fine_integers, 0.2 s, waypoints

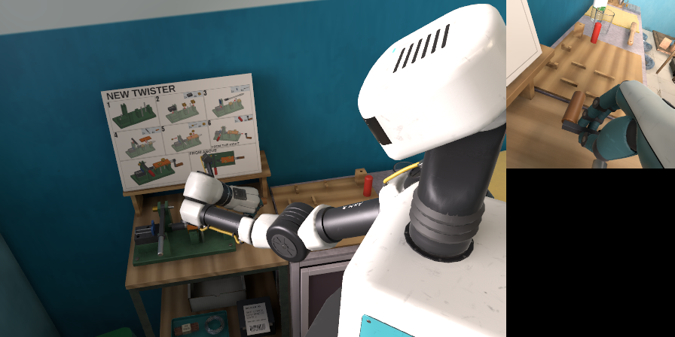R 537 -381 83, 19 -33 -93, -77 -63 7, 2, tips 15 38 124, 25 55 126, 8 55 125, -10 43 56, -22 42 51. Base. Camera -39 363 911, 48 -65 -59, -83 -55 -7
53716,-38053,8252,26119,-12166,4629,212,1542,3807,12426,2455,5490,12571,784,5548,12511,-1041,4325,5562,-2206,4184,5092,0,0,0

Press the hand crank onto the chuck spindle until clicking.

53894,-37968,8249,26113,-12166,4637,0,1824,6500,11227,2060,4123,11969,563,4306,11825,-1063,4358,5536,-2141,4103,5155,3,-3,-2
